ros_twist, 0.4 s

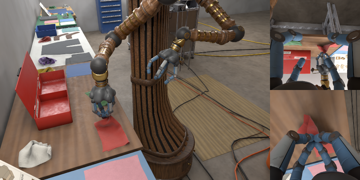R -111 -630 945, 0 0 -100, 93 -36 0, 6, tips 0 -15 176, 11 -3 174, -2 11 174, -13 1 174. L 57 -294 1049, -36 -45 -82, 91 1 -41, 100, tips 0 60 179, 60 0 179, 0 -59 179, -60 0 179. Base. Camera 443 -1317 1599, -41 76 -51, 89 45 -3

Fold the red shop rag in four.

right_twist: {linear: {x: -0.008, y: -0.025, z: -0.008}, angular: {x: 0.00, y: 0.00, z: 0.13}}
right_gripper: {position: 0.000}
right_thumb: {thumb_x: 0.000, thumb_y: 0.000, thumb_z: 0.000}
right_index: {index_x: 0.000, index_y: 0.000, index_z: 0.000}
right_middle: {middle_x: 0.000, middle_y: 0.000, middle_z: 0.000}
right_ring: {ring_x: 0.000, ring_y: 0.000, ring_z: 0.000}
left_twist: {linear: {x: 0.000, y: 0.001, z: 0.000}, angular: {x: 0.00, y: 0.00, z: 0.00}}
left_gripper: {position: 0.100}
left_thumb: {thumb_x: 0.000, thumb_y: 0.000, thumb_z: 0.000}
left_index: {index_x: 0.000, index_y: 0.000, index_z: 0.000}
left_middle: {middle_x: 0.000, middle_y: 0.000, middle_z: 0.000}
left_ring: {ring_x: 0.000, ring_y: 0.000, ring_z: 0.000}
cmd_vel: {linear: {x: 0.000, y: 0.000}, angular: {z: 0.000}}
